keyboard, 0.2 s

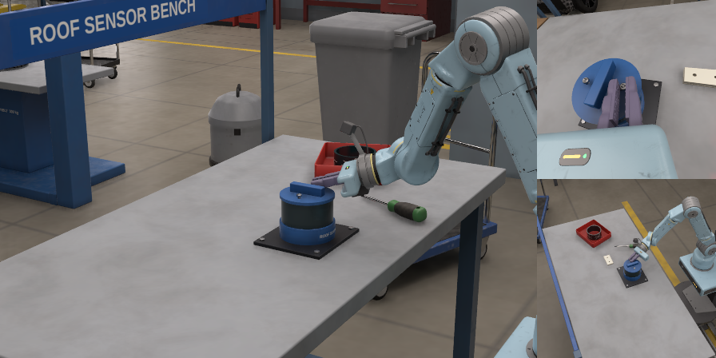R 94 572 1705, -94 28 20, 21 -1 98, 10. Camera 681, 0 31 95, 100 1 0

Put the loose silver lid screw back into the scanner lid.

> f1 x2
